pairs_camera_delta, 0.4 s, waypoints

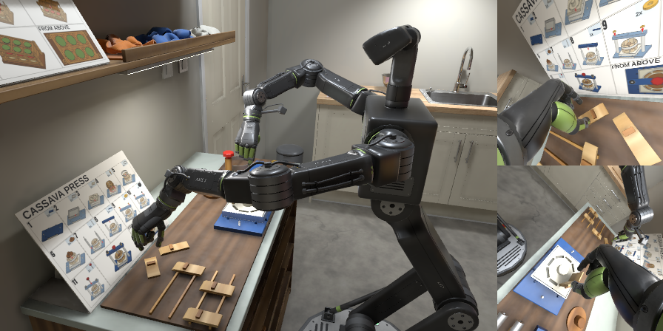R 10 -15 1255, -3 85 53, -20 51 -84, 13, tips 15 27 124, 15 67 126, 7 43 74, -10 40 66, -21 39 60. L -281 225 1008, -1 91 40, 93 -14 33, 18, tips 15 -24 125, 15 -70 125, 6 -44 74, -10 -40 66, -22 -39 60. Base. Camera 699, 0 -91 -40

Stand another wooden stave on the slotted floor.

R: position x=-1 y=+0 z=+0 grip=+1 thumb thumb_x=+0 thumb_y=+0 thumb_z=+0 index index_x=+0 index_y=+0 index_z=+0 middle middle_x=+0 middle_y=+0 middle_z=+0 ring ring_x=+0 ring_y=+0 ring_z=-1 little little_x=+0 little_y=+0 little_z=+0 | L: position x=-3 y=+42 z=+18 rotation rx=-0.2 ry=-0.3 rz=+0.2 grip=+1 thumb thumb_x=+0 thumb_y=+0 thumb_z=+0 index index_x=+0 index_y=+0 index_z=+0 middle middle_x=+0 middle_y=+0 middle_z=+0 ring ring_x=+0 ring_y=+0 ring_z=+0 little little_x=+0 little_y=+0 little_z=+0 | base forward=+0 left=+0 turn_left=+0.0
